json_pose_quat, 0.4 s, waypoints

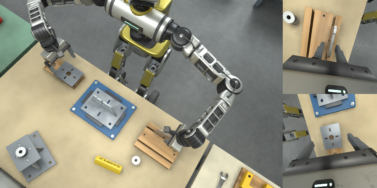R 391 -193 1000, 1 30 -95, 100 -2 0, 110. L 409 409 952, -1 -33 -95, -100 3 0, 36. Base. Camera 692 328 1981, -36 -13 -93, -53 84 9
{"right": {"position": [0.391, -0.193, 1.000], "rotation": [0.106, -0.707, -0.691, -0.108], "gripper": 0.110}, "left": {"position": [0.409, 0.409, 0.952], "rotation": [0.120, 0.686, -0.709, 0.114], "gripper": 0.036}, "base": [0.000, 0.000, 0.000]}

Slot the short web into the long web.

{"left": {"position": [0.409, 0.409, 0.955], "rotation": [0.120, 0.689, -0.706, 0.114], "gripper": 0.000}}
